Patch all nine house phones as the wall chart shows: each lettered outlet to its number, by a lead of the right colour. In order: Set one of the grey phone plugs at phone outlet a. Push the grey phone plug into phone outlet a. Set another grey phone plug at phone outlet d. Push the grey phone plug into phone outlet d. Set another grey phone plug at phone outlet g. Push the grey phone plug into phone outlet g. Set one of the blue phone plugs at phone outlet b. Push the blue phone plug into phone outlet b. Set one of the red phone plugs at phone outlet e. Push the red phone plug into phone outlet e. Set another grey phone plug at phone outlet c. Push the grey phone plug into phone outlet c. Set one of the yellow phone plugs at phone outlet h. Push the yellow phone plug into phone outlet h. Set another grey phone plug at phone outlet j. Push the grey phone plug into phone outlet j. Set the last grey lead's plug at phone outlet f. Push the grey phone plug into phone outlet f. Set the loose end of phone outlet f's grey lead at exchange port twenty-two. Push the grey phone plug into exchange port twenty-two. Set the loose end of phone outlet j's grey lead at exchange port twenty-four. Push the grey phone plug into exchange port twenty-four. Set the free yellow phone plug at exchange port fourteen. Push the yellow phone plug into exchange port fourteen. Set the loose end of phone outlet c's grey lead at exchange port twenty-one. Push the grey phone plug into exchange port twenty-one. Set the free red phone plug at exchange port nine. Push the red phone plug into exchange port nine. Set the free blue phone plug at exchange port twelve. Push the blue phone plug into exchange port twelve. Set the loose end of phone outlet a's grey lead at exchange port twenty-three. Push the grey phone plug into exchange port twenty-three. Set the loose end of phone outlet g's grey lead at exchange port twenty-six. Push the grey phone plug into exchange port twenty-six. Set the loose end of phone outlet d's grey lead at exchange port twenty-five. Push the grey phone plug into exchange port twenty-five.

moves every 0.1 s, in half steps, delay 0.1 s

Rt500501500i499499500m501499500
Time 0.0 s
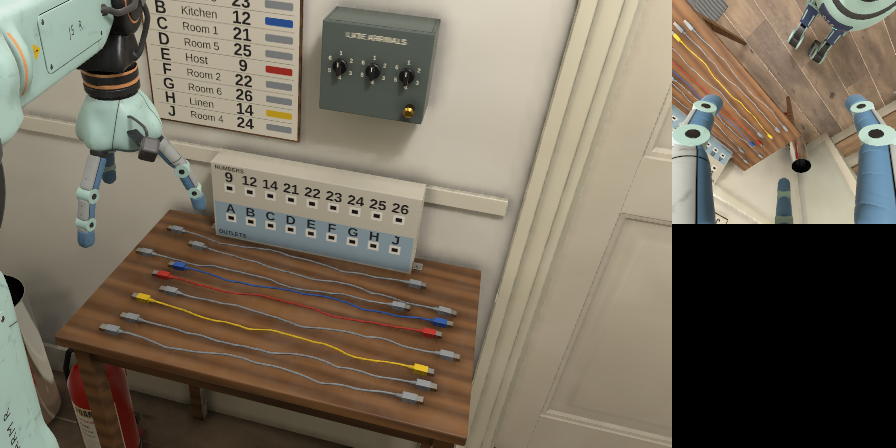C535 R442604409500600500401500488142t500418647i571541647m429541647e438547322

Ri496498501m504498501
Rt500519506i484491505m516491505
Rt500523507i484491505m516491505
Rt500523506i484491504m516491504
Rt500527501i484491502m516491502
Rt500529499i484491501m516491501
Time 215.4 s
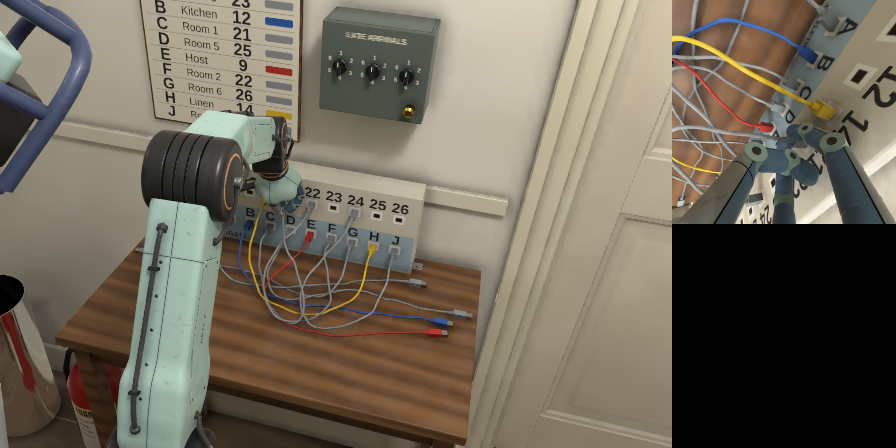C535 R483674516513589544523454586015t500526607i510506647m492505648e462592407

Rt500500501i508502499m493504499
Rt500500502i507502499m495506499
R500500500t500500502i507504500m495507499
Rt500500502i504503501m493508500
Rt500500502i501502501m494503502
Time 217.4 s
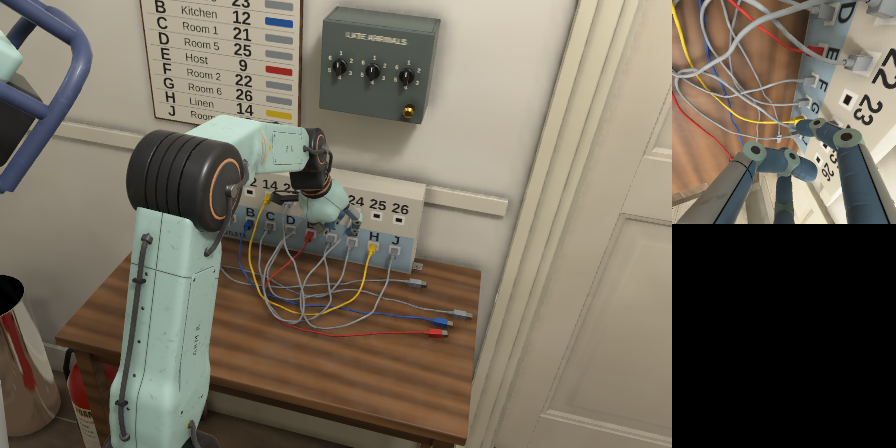C535 R513672492531589534561454565034t500526611i521512647m478513647e463587395

R576526445497550500500
R577524448499550499500
R578526449499550499500
R581532449499548499500
R582542448499546499500
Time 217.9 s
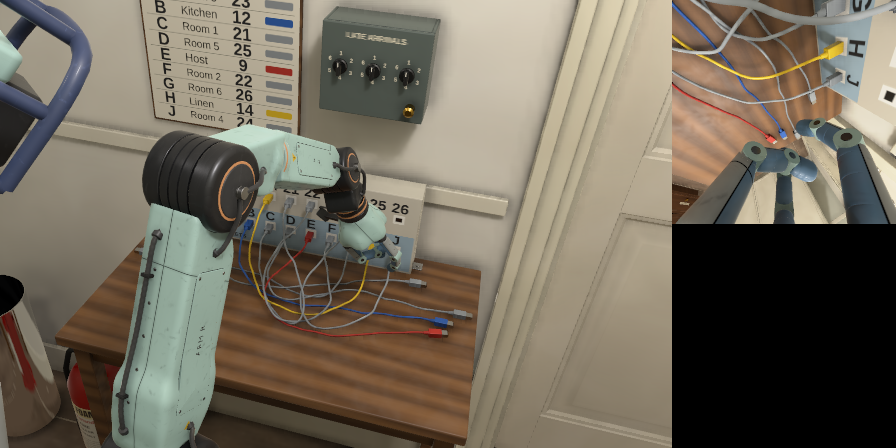C535 R534679477542589516584455531034t500526611i521512647m478513647e467588397

R581550452499544499500
R572552459500538500500
R563554466500532500500
R551546473500520497500
R540538479500512497500
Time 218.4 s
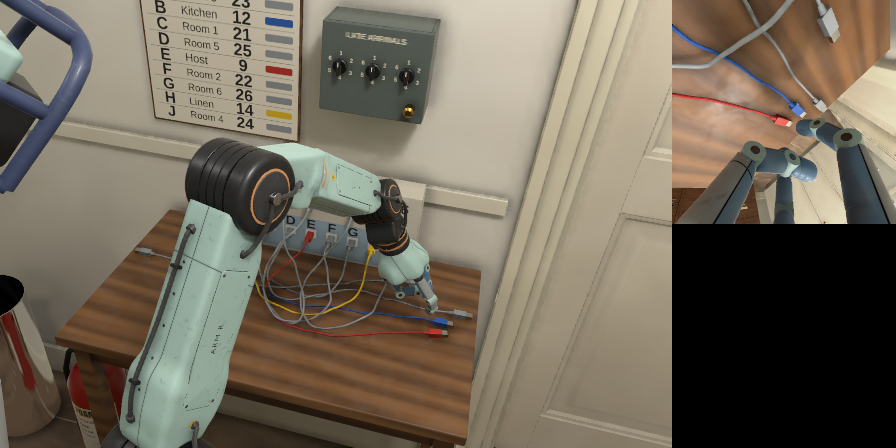C535 R554692464544590500590456500034t500526611i521512647m478513647e476594405

R522522488
R507508495500502500500
hold
hold
R500524494
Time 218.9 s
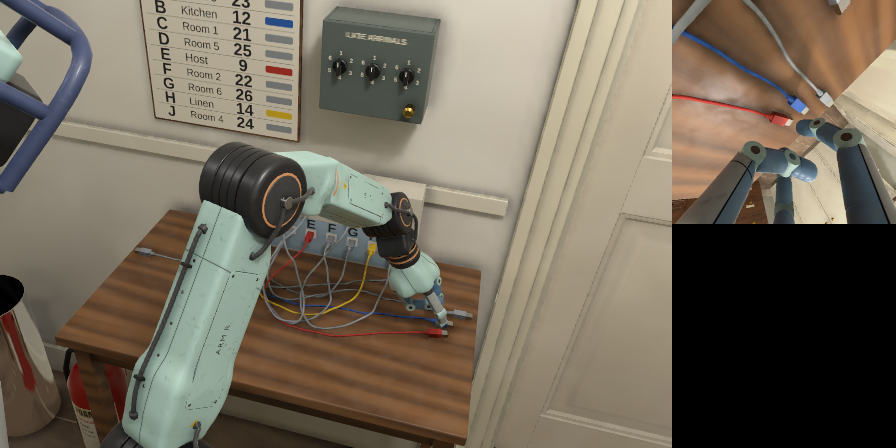C535 R558696462545589498589455496034t500526611i521512647m478513647e480596407

R500546492
R501550493500498497500
R500542497
R500522503500500500500
R499508507
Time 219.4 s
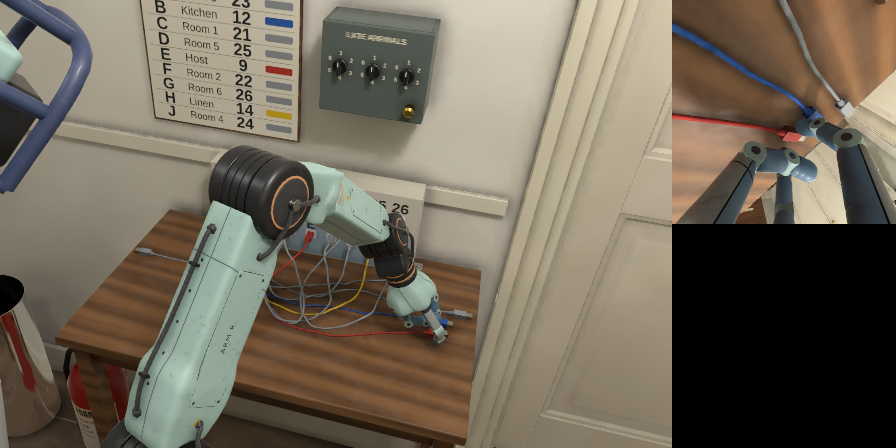C535 R558706461546589498589454497034t500526611i521512647m478513647e482599410

hold
R500500503i501500500
hold
hold
hold
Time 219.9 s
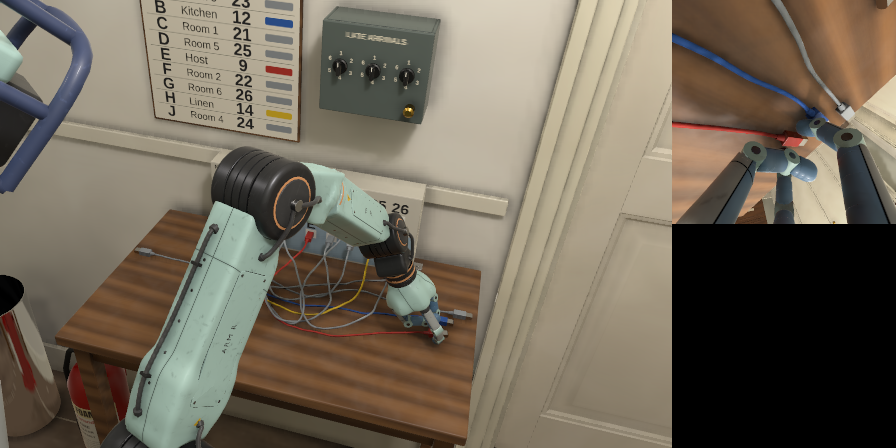C535 R558707462546589498589454497034t500526611i521512646m478513647e483600411

Ri497498500m503498500
Ri491495499m509494499
Ri486492493m514492493
Ri486492493m514492493
Ri487493492m513492492
Ri486495492m514495492
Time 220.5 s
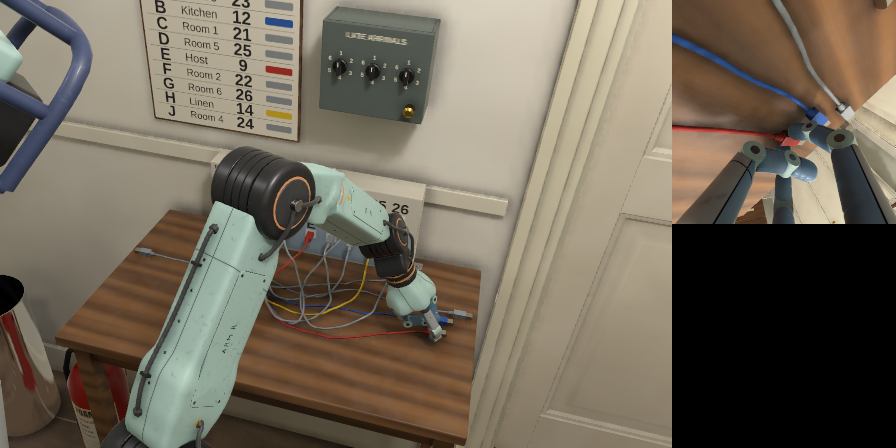C535 R558707462546589498589454497020t500526611i513505643m487506644e483600411

Ri485497492m515497492
Ri486499493
hold
hold
Rt500500497
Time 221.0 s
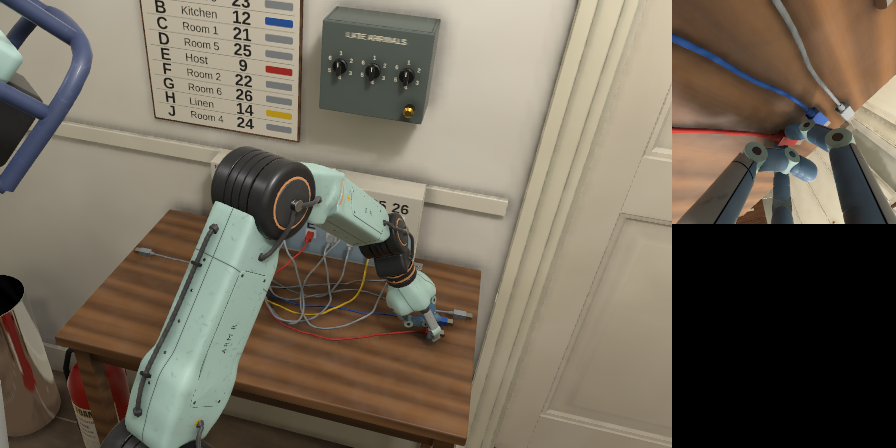C535 R558707462546589498589454497018t500526611i513503642m487503643e483600411

hold
R500494500
R500472500
R500446500
R500422500500498500500
R500406500500494500500
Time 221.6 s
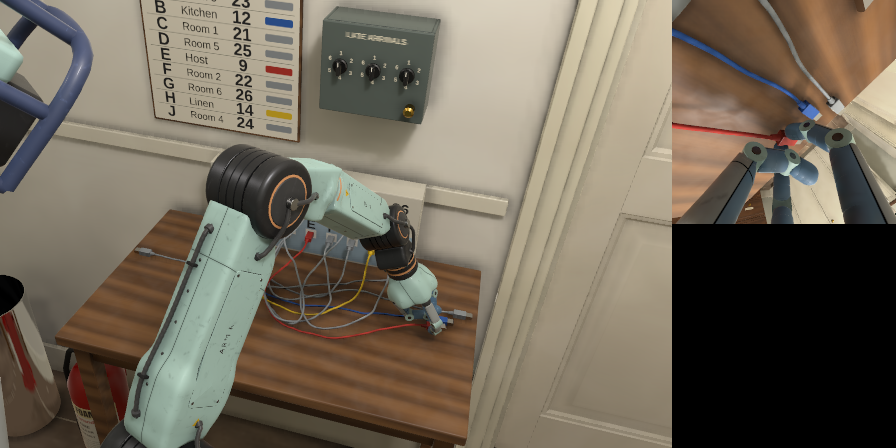C535 R558701462546589498589454497019t500526608i513503642m487503643e481598409

R492390500500488500500
R476386503500480500500
R445402513500474500500
R418428526500472500500
R401458538500470500500
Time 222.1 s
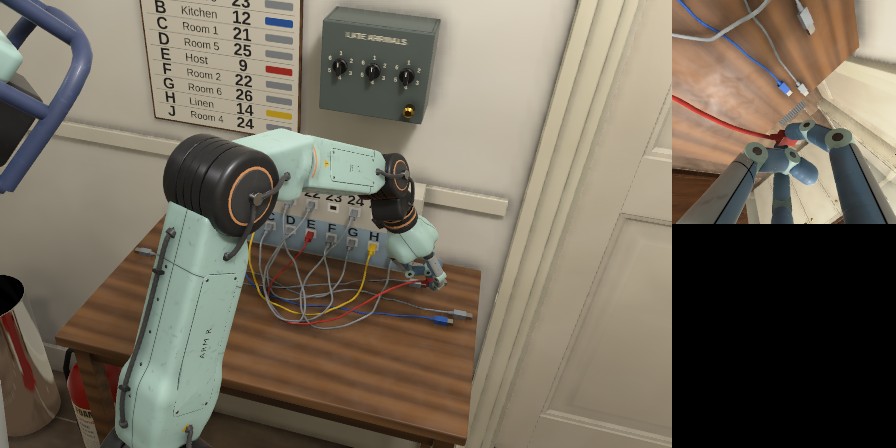C535 R552673463546589506588454510018t500526608i513503642m487503643e471589397

R393480547500466500500
R392494551500464500500
R390498554500464500500
R391500552500464500500
R391500552501462501500
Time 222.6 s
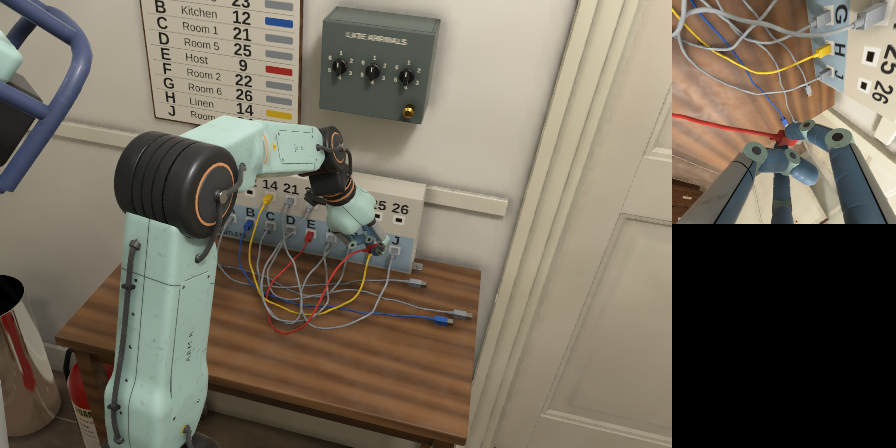C535 R523666476543588520580453536019t500526608i513503642m487503643e462585389

R392500554500460503500
R391500555500460503500
R394500555501462501500
R393500557501462501500
R393500557501462501500
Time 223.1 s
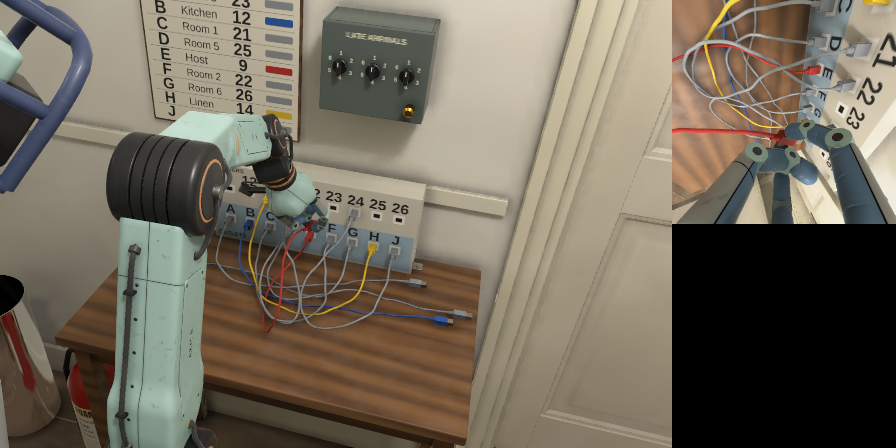C535 R494666491534588533562453562018t500526608i513503642m487503643e459584388

R394500558501464501500
R393500559501464501500
R394500558501466501500
R400502558501470501500
R407508559501474501500
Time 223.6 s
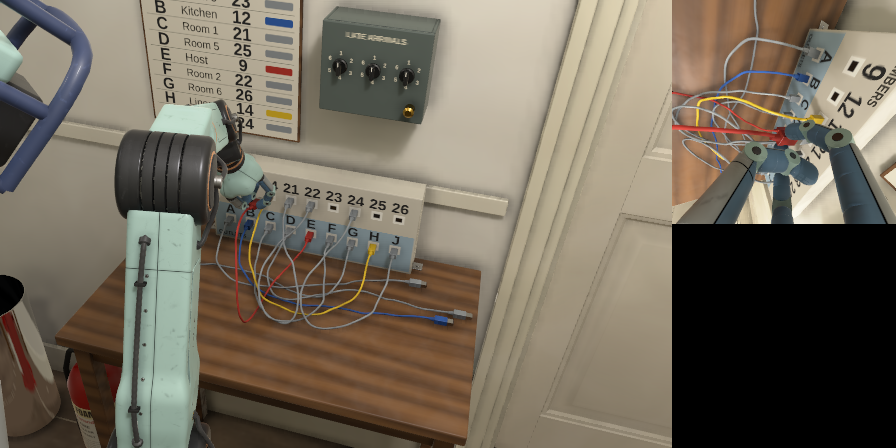C535 R465665507521588543539452579019t500526608i513503642m487503643e457587396

R427520560501480501500
R452532559501484501500
R480538552501490501500
R498536538
R503522521501498501500
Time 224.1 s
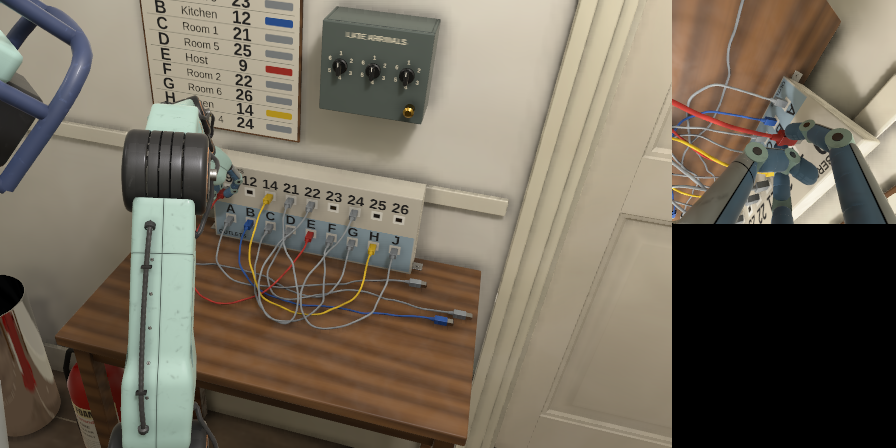C535 R449671523513588546525452584018t500526608i513503642m487503643e453594411

hold
hold
hold
R501502501
hold
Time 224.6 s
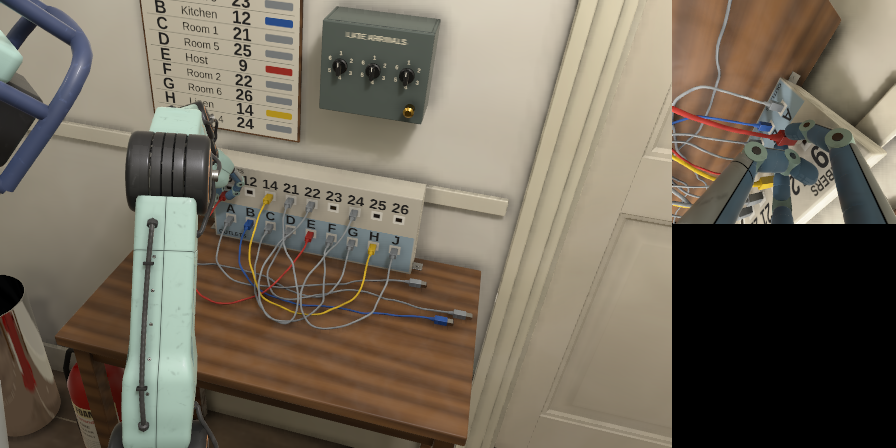C535 R449674525513588547524452584019t500526608i513503642m487503643e453596413

R500500506500502497500
R501500511501504496500
R502500515501502496500
R502500515
R504500514
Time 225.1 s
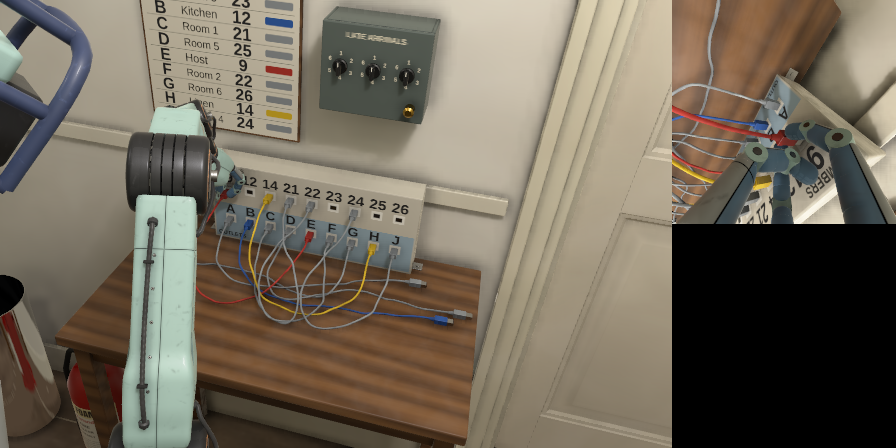C535 R449674528515587547524451584018t500526608i513502642m487503643e452597415

R505502515
hold
R500502503
R500500500
hold
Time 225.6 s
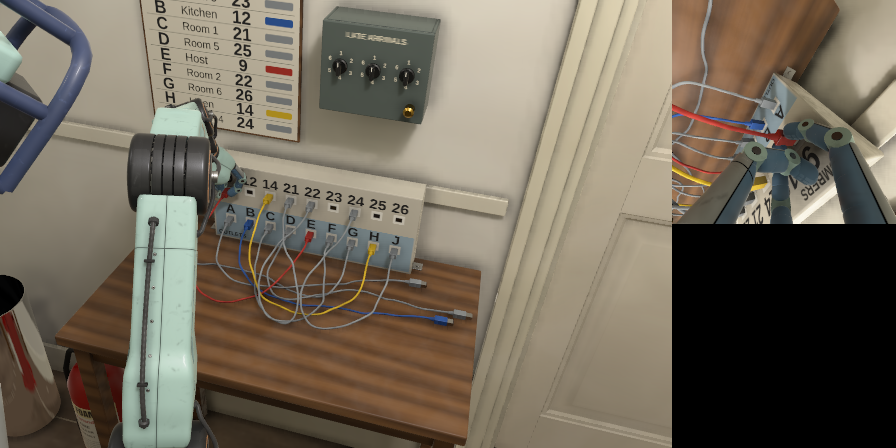C535 R450674529516587547524451584018t500526608i513501641m487501642e452598417

hold
hold
Rt500500501i504503499m496503499
Rt500500499i506504499m494504499
Rt500499498i506505499m494505499
Ri506505498m494505498
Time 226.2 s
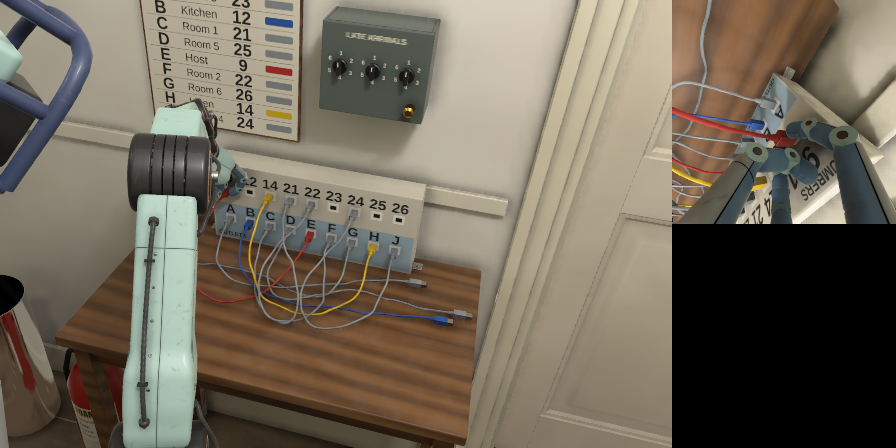C535 R450674530516587547524451584023t500526608i516503640m484504641e452598417

Ri506507503m494506503
Ri501504504m499504504
Rt500500501i497502503m503502503
Ri497501502m503501502
Rt500501502i499501503m501501503
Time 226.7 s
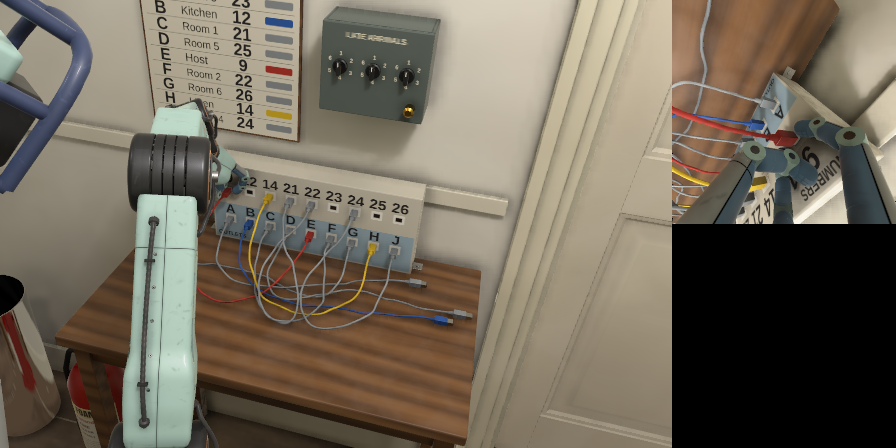C535 R450674530516587547524451584030t500525607i520510643m480510644e452598417

Rt500501502
Rt500500503
Rt500500502
R498500496
R493500478
R491502462
R493500472
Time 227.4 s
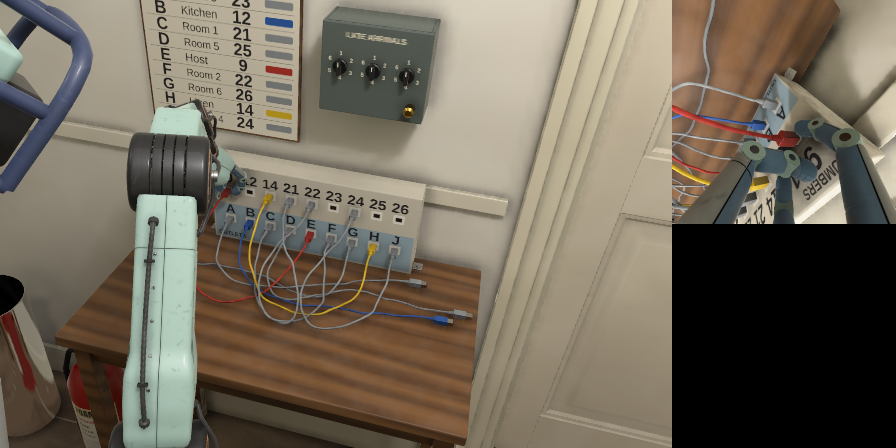C535 R449674528516587547524451584031t500525611i520511646m480511647e452597415

R497500489
hold
hold
Ri493497501m507497501
hold
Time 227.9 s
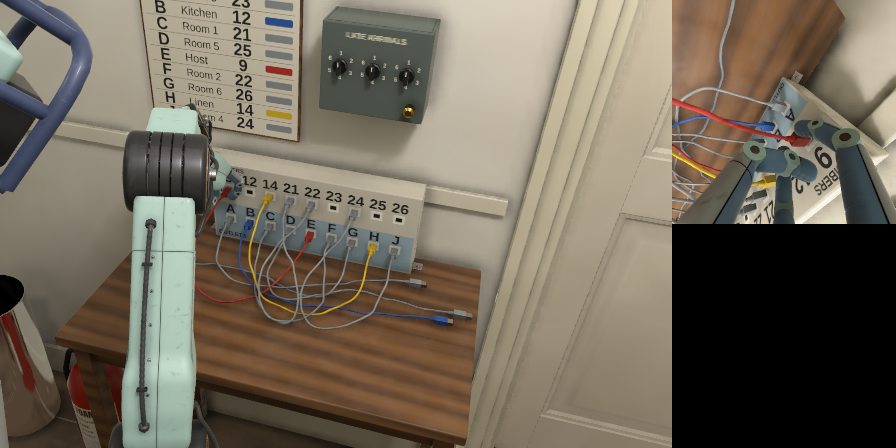C535 R448674524516587547524451584030t500526611i519511646m481511647e453595412

Ri493496501m507496501
Ri493496499m507496499
Ri493496499m506496498
Ri491495498m509495497
Ri491496497m510495496
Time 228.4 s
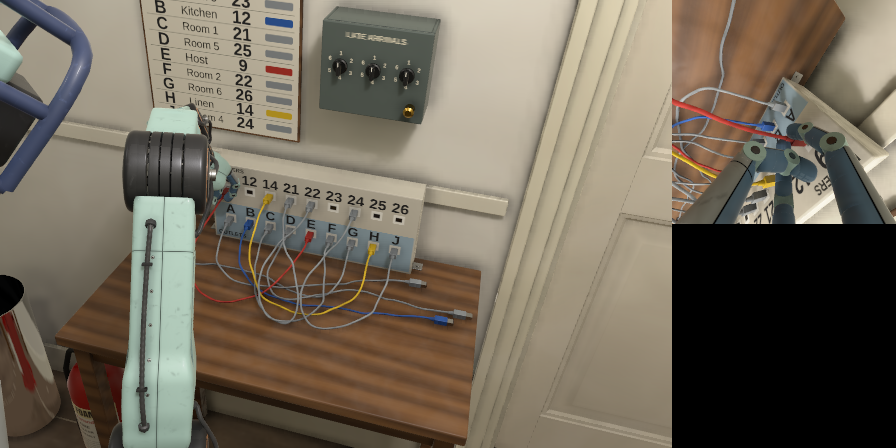C535 R448674524516587547524451584017t500525611i511505648m489505647e453595412

Ri488496496m512495495
Ri487498494m513497494
Ri487499493m513498493
Rt500500499i488502495m512500494
hold
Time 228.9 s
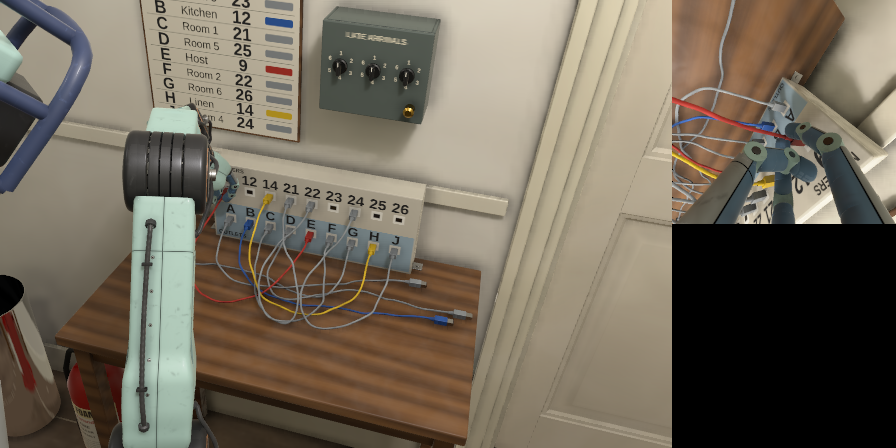C535 R448674524515587547524451584015t500525611i511504648m491504647e453595412

hold
R502502504
R503502506
R503500511
R505500515
R505500515t500500497i497503498m499503501
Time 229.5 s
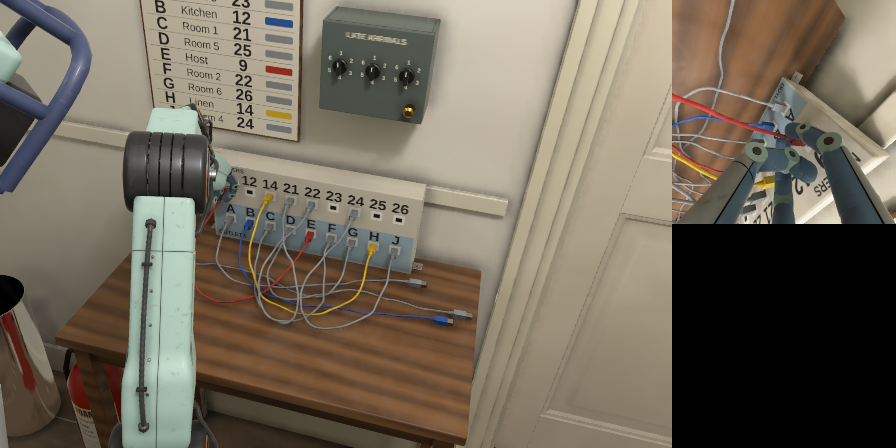C535 R448674524515587547524451584014t500525610i511503648m492503646e453596413

R505500515i495507498m499508502
R506498514i495511498m499514503
R508496512m498516504
R504498514t500500501i496511500m496517505
R497502516t500500502i496511502m496516505
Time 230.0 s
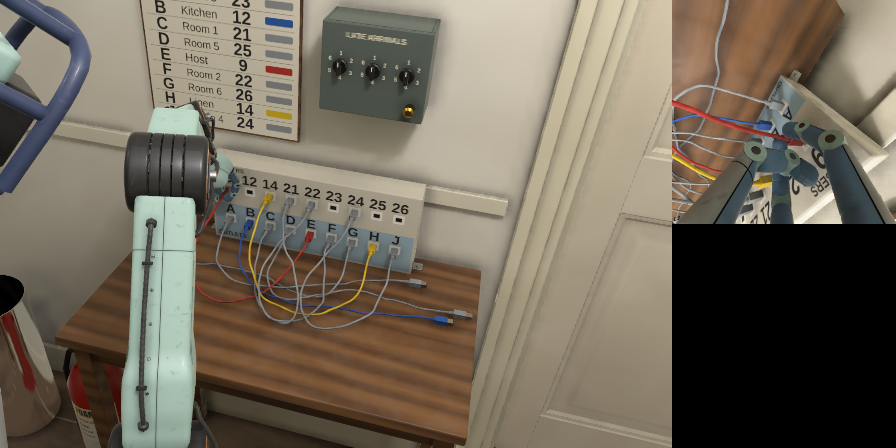C535 R449674526515587546524452584015t500525607i511500645m490501646e453596414

R498504511
R503504508
R504502504
R501500501
R501500501
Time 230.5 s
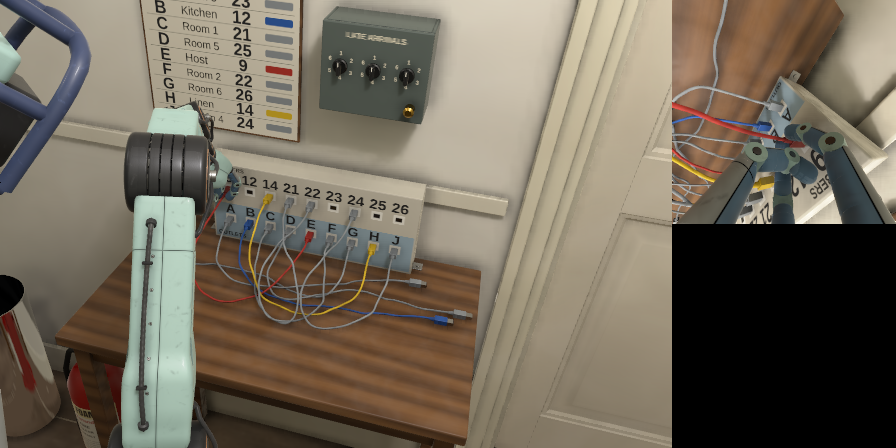C535 R449674526516587546524451584016t500525609i510504646m488505648e452596414

hold
hold
Rt500500499i498498499m506496496
Ri507504500m495502499
Rt500500501m494504499
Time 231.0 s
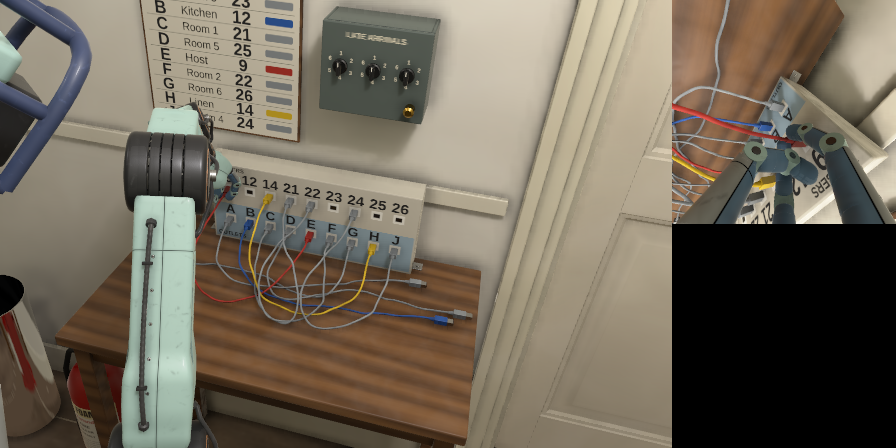C535 R449674526516587547524451584016t500526608i510505647m489505648e453596414

Ri505507499m494507500
Rt500500502i504508499m492508502
Rt500500502i507507500m496503502
Ri505502501m498500501
Rm500499499
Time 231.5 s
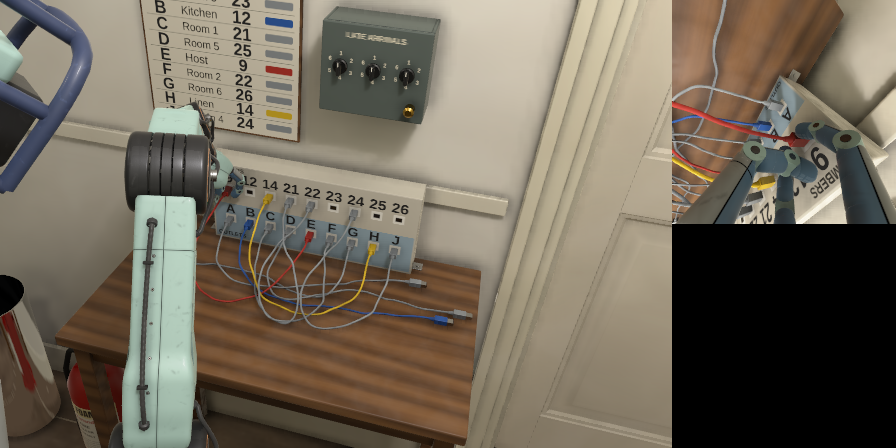C535 R449674526516587547524451584033t500526611i519514646m480513649e453596414

Rm499499498
Ri500499500
hold
hold
R519484485500502500500
R539468468500506500500
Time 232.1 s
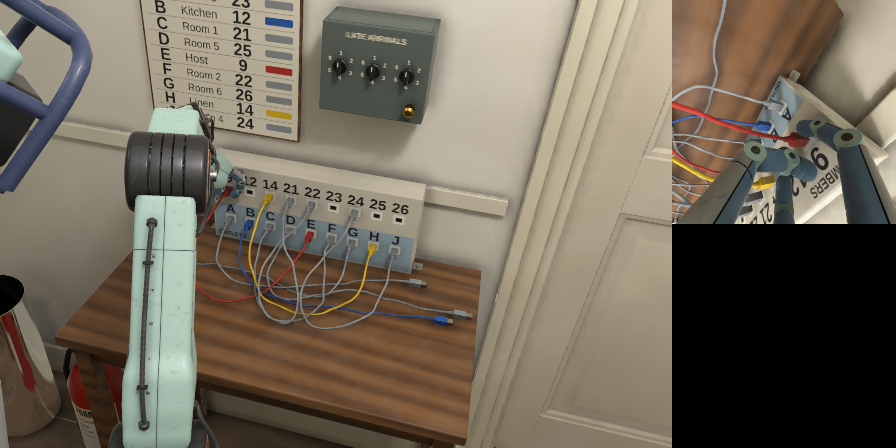C535 R449674526516587547524451584033t500526611i521513646m479512647e453596414

R560464454499514501500
R575470449499522501500
R594484447497532500500
R605498446497538500500
R612508447497544500500
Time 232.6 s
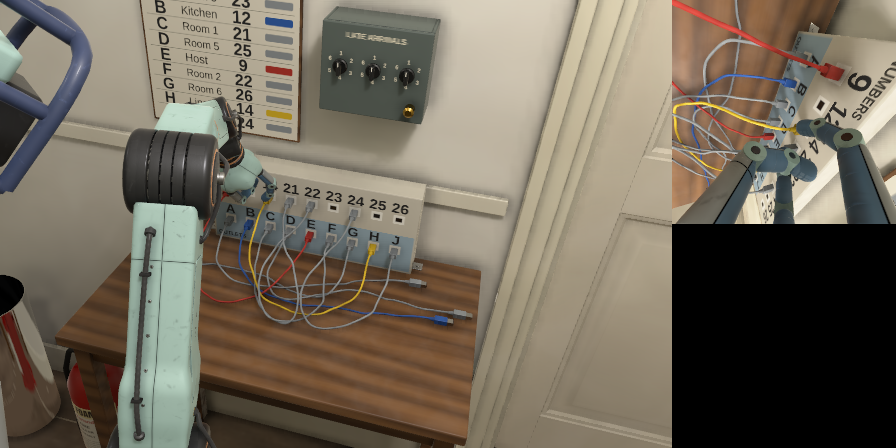C535 R469667512523588542541452577033t500526611i521513646m479512647e457590403

R615514447499548499500
R613518449499550499500
R615516450499550501500
R615516453499552501500
R615516453497554500500
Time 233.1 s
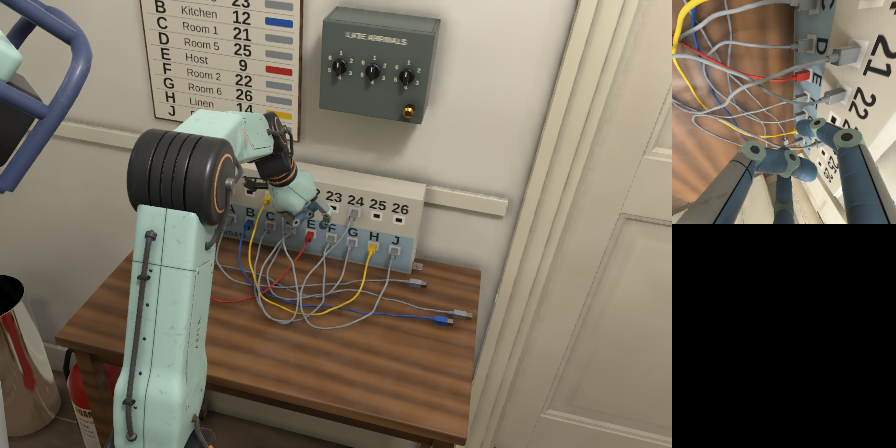C535 R501671497538588527572453552033t500526611i521513646m479512647e461588399

R615516453499552499500
R615518453500550500500
R617524454500550500500
R615534456499548499500
R610548459499546499500
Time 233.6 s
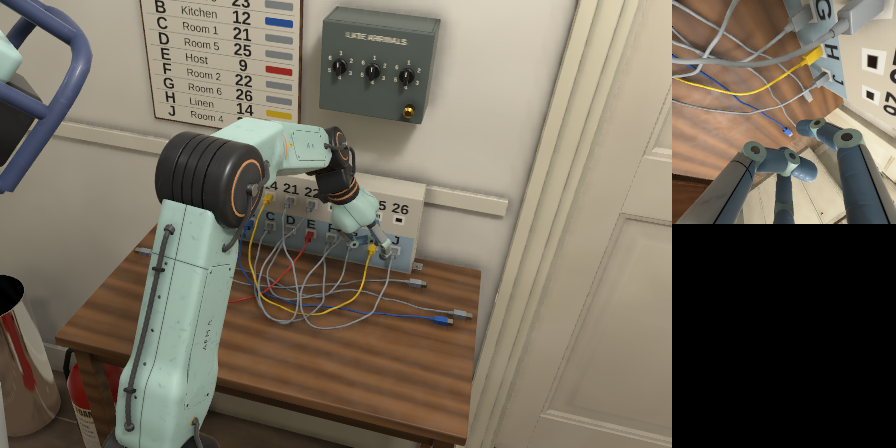C535 R533676483545589507588455513033t500526611i521513646m479512647e468592404

R603560463500542500500
R592566470500534500500
R578564476500526500500
R564554480500518500500
R551542482501512499500
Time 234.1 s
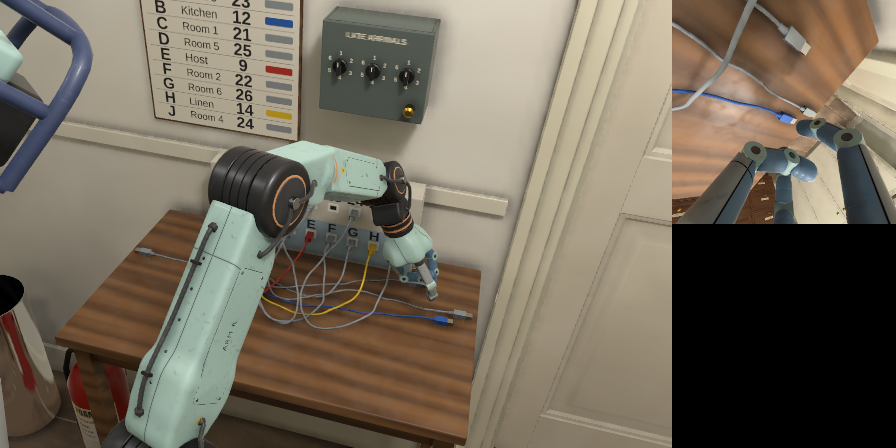C535 R557692474543590492588456484033t500526611i521513646m479512647e481601414

R528522490500506497500
R508508497
hold
hold
R499526499
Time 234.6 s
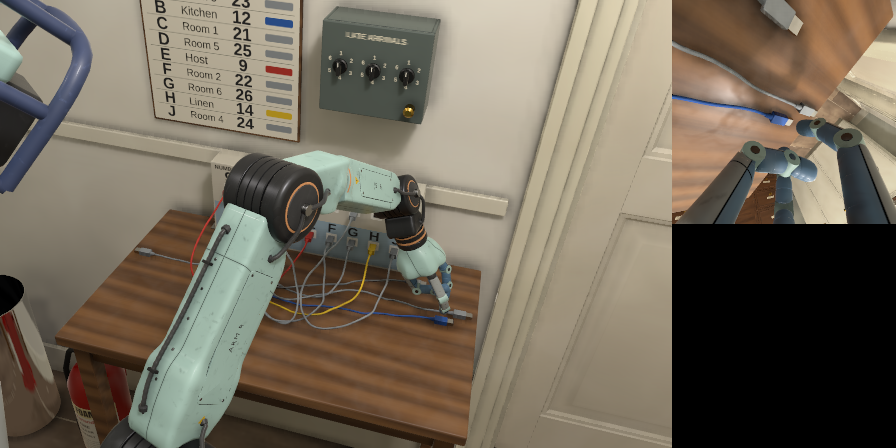C535 R563696472544589490587455481033t500526611i521513646m479512647e485605416

R499550499500500497500
R500552500
R500540500
R499522499
hold
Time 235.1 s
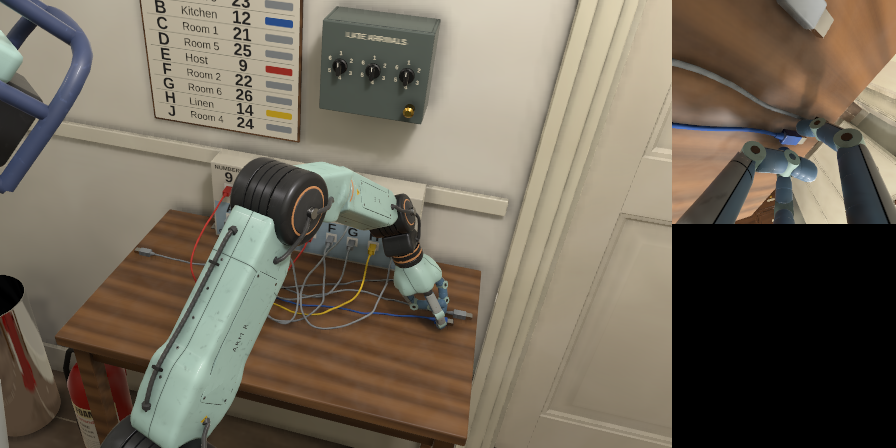C535 R563707471545589490587454481033t500526611i521513646m479512647e487608419

R500500500
hold
Ri494496501m507496500
Ri487492494m499500500
Ri486492493m507496500
